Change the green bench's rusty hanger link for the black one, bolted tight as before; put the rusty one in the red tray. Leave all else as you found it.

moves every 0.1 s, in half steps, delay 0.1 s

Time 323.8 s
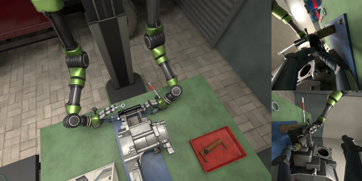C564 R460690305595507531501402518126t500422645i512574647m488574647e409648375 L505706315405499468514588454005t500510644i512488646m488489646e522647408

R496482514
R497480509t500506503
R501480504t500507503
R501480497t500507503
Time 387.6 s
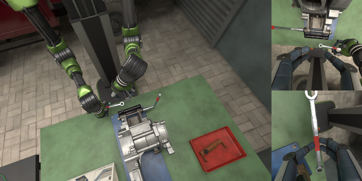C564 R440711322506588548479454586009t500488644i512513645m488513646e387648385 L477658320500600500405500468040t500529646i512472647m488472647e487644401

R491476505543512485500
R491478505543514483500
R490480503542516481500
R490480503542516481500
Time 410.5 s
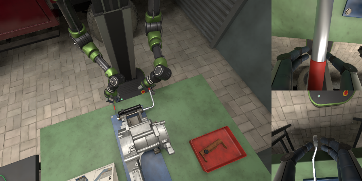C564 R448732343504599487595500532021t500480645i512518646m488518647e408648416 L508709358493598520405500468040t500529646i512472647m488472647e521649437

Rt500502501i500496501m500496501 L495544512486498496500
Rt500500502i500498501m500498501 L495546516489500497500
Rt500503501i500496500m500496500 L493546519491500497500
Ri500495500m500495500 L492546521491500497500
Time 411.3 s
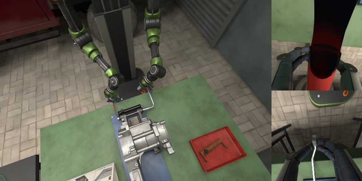C564 R448732343504599487595500532000t500490645i512507647m488507647e408648416 L507724362498600508405500468040t500529646i512472647m488472647e520649447

Rt500508496i500493497m500493497 L497550511493500498500
Rt500517490i500486493m500486493 L499550509493500498500
Ri500486493 L498550507493500498500
Rt500509495i500492496m500492496 L499550504493500498500
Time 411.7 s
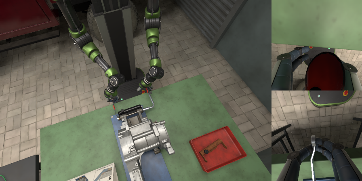C564 R448732343504599487595500532000t500497643i512503645m488502645e408648416 L506733363499600504405500468040t500529646i512472647m488472647e520649448

Rt500508497m500493497 L500550500495500497500
L501554497497500499500
Rt500509495i500492496 L501554491
Rt500510495m500492496 L503552489
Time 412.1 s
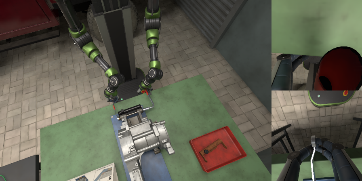C564 R448732343504599487595500532000t500497643i512502645m488502645e408648416 L507740362500600499405499468040t500529646i512472647m488472647e520649447

L501538491
L501524496
Ri500491496
hold
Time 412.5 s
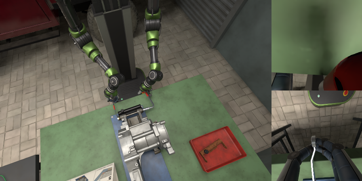C564 R448732343504599487595500532000t500497643i512502645m488502645e408648416 L508745361499600497406498467040t500529646i512472647m488472647e520649445

Rt500508496i500492497
hold
Rt500509495i500492496
Rt500510495i500491495
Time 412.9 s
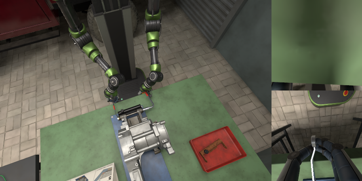C564 R448732343504599487595500532000t500497643i512502646m488502645e408648416 L507746361498600499406498467040t500529646i512472647m488472647e520649443

Rm500491496
Rt500511494i500491495
hold
Ri500490495m500490495
Rt500512494
R497490505
R495468512t500513493i500489494m500489494
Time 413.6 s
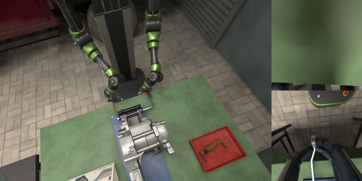C564 R448732343504599487595500532000t500497643i512502645m488502645e408648416 L507746361498600499406498467040t500529646i512472647m488472647e520649443

R493448517
R493434519t500513493
R493430517502500499500
R493424513503500501500t500511495i500491496m500491496
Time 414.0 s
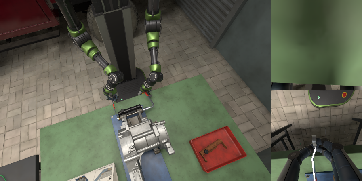C564 R448726345504599487595500532000t500497643i512502645m488502645e405648419 L507746361498600499406498467040t500529646i512472647m488472647e520649443

R496424508505500503500t500513493i500488494m500489494
R497424505505500503500t500516491i500486493m500487493
R501426502t500519488i500484491m500485491
R501426497500500500500t500521486i500483490m500483490
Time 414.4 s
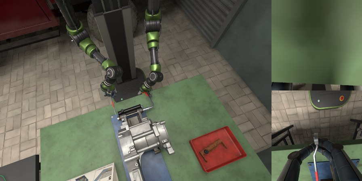C564 R447714347504599489595500532000t500497643i512501645m488501645e403647422 L507746361498600499406498467040t500529646i512472647m488472647e521649443

R503428495496500499500t500522485i500482489m500482489
R504430492493500498500t500521486m500483490
R505432490493500498500i500483490
R506430486492500496500
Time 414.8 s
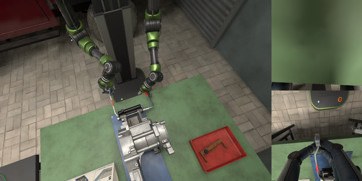C564 R446702347504599488595500532000t500498642i512500644m488500644e403647422 L507746362498600499406498467040t500529646i512472647m488472647e520649443

R509430481492500496500
R509430476491500497500
R511434474491500499500
R511434469491500499500
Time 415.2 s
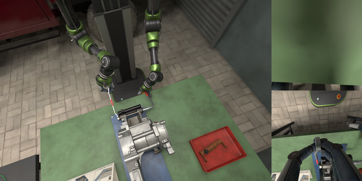C564 R447691344506599484595500532000t500498642i512500644m488500644e403647422 L507746362498600499406498467040t500529646i512472647m488472647e520649443

R512444471493500498500
hold
R507482487
hold
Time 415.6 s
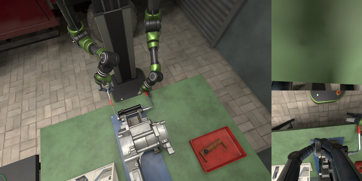C564 R449682340507598480595500532000t500499642i512500644m488501644e406648419 L507746362498600499406498467040t500529646i512472647m488472647e520649443

hold
R503496495
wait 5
R505486488496500499500
R507476481
R509468476493500498500
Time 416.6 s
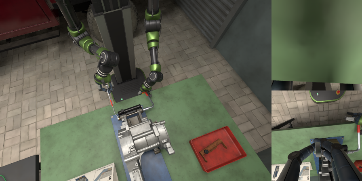C564 R449682340507598480595500532000t500499642i512500644m488501644e406648419 L507746362498600499406498467040t500529646i512472647m488472647e520649443

R511466474
R512466471493500498500
R511466469
R511468469493500498500
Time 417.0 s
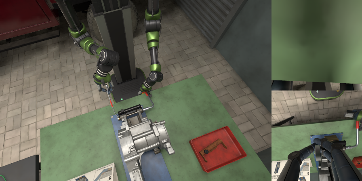C564 R450677336508597477595500532000t500499642i512500644m488501645e408648416 L507746362498600499406498467040t500529646i512472647m488472647e520649443

R510470470
R507478477
hold
Rm500482490
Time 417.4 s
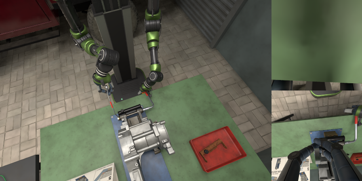C564 R451673333509596475595500532000t500499642i512500644m488501645e411649414 L507746362498600499406498467040t500529646i512472647m488472647e520649443

hold
hold
R505488484496500499500
R509480474
R511474467493500498500
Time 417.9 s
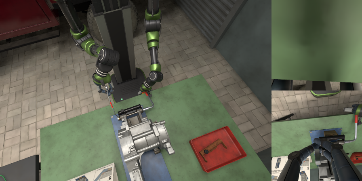C564 R452672332509596474595500532000t500499642i512500644m488501645e412649413 L507746362498600499406498467040t500529646i512472647m488472647e520649443

R511476467
R509482474
hold
hold
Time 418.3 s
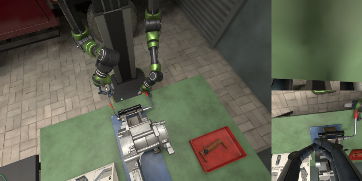C564 R453669328509596473595500531000t500499642i512500644m488501645e414649410 L507746362498600499406498467040t500529646i512472647m488472647e520649443

hold
R505490482496498499500
R508484472
R510480465494500500500
R513478462493500498500
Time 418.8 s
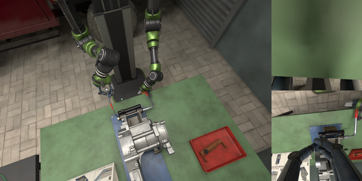C564 R453668327510596472595500532000t500499642i512500644m488501645e415649409 L507745362498600498405497467040t500529646i512472647m488472647e520649444

R512482465
hold
hold
hold
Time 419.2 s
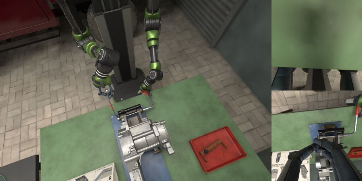C564 R454666325510595470595500532000t500499642i512500644m488501645e416649407 L507744362498600496405497468040t500529646i512472647m488472647e520649445

hold
hold
hold
L498518494511500495500
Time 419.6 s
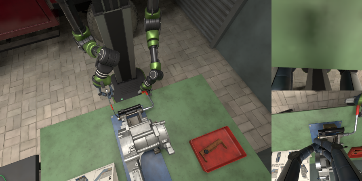C564 R454666325510595470595500532000t500499642i512500644m488501645e416649407 L507744362497600495405496468040t500529646i512472647m488472647e520649445

hold
hold
R499502498501500502500
R494514514503500501500
R489522526505500503500
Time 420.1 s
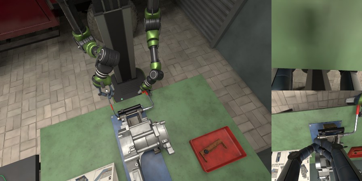C564 R454666325510595470595500532000t500499642i512500644m488501645e416649407 L507744362497600495406495468040t500529646i512472647m488472647e520649445

R489526531505498503500
R488532535507498502500
R487536538507500502500t500520487
R489530531t500512493i500491494m500490494
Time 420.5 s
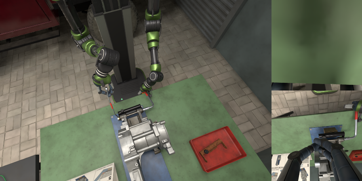C564 R452670330509596473595500532000t500499642i512500644m488501645e412649412 L507746361498600498405497468040t500529646i512472647m488472647e520649443

Rt500496500i500505499m500505499
R498506507503500501500t500484504i500515502m500516502
Rt500484503i500515502m500515502
Rt500487503
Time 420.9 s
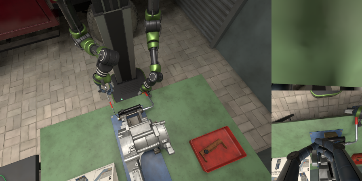C564 R451674334508596475595500532000t500495642i512505644m488505644e410649415 L507746361498600499406498467040t500529646i512472647m488472647e520649443

Rt500493501
Rt500496501
Rt500493501i500505500m500505500
Rt500487500i500509500m500510500
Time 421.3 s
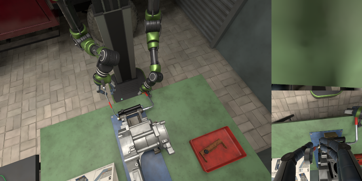C564 R451674334508597476595500532019t500481645i512517646m488516647e410649414 L507746361499600500406499467040t500529646i512472647m488472647e521649443

Rt500488499
hold
R499500503495500497500t500498500i500505500m500505500
R498504501472500492500t500501500i500504500
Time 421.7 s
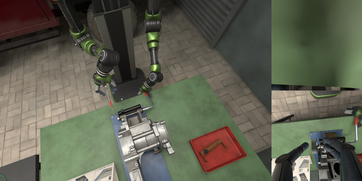C564 R451674334508597476595500532040t500469645i512525646m488525647e410649414 L507746361499600500406499467040t500529646i512472647m488472647e521649443

R498506501447500483500
R499504498432500477500
R501498496430500476500
R503492491430498476500
